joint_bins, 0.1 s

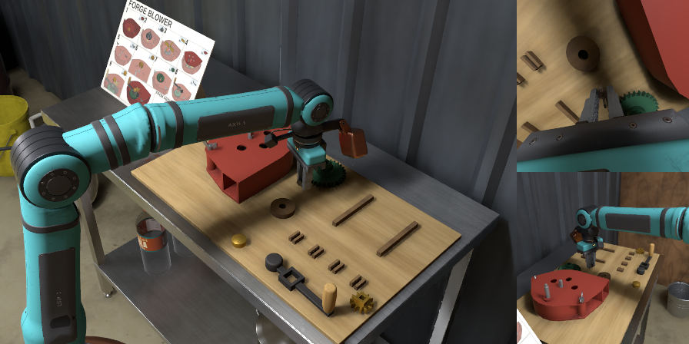R joints 3 5 93 0 82 7, 710 -38 66, 0 0 -100, 17 98 0, 16. Base. Camera 46 -880 959, 42 66 -63, 84 -54 0

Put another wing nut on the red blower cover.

122 131 121 128 132 133 1 128 128 128
